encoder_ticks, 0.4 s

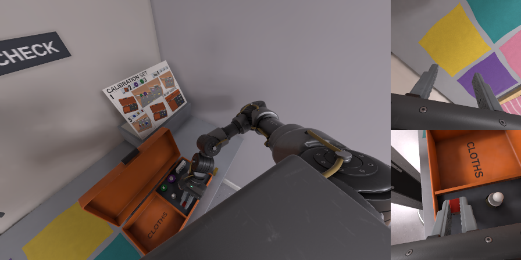R joints 62 37 -104 124 -41 -10 45, 264 -70 70, -29 58 -76, 90 44 0, 15. L joints 132 59 -123 130 -80 18 38, 394 386 321, 0 0 -100, -88 48 0, 58. Torso joints 865. Base. Head -30 48. Camera 119 -39 709, 58 -33 -74, -50 -87 0
2754,2468,860,3462,1578,1932,2561,15,3550,2717,645,3532,1143,2253,2486,58,865,0,0,2048,1707,2594

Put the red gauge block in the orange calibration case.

2754,2469,860,3463,1578,1933,2560,28,3551,2717,645,3532,1143,2254,2486,58,865,0,0,2048,1708,2594
